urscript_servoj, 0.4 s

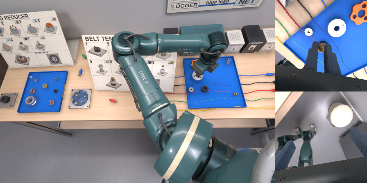R joints -17 126 17 112 -59 75 -152, 388 -354 256, 0 0 -100, 0 -100 0, 110. L joints 100 60 -106 116 -89 80 -54, 406 255 128, 1 -1 -100, 95 -32 1, 13. Torso joints 434. Base. Camera -14 255 790, 28 28 -92, 52 -85 -10
servoj([-0.2937, 2.1917, 0.2937, 1.9487, -1.0289, 1.3138, -2.6500]) # right
rq_move(0) # right
servoj([1.7402, 1.0521, -1.8520, 2.0310, -1.5596, 1.4024, -0.9338]) # left
rq_move(225) # left
set_torso([0.434])
set_base([0.000, 0.000, 0.0000])

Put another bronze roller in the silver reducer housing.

servoj([-0.2917, 2.1920, 0.2940, 1.9483, -1.0277, 1.3165, -2.6505]) # right
servoj([1.7891, 1.5045, -1.8500, 2.3049, -1.5981, 1.5123, -1.1020]) # left
rq_move(236) # left
set_torso([0.433])
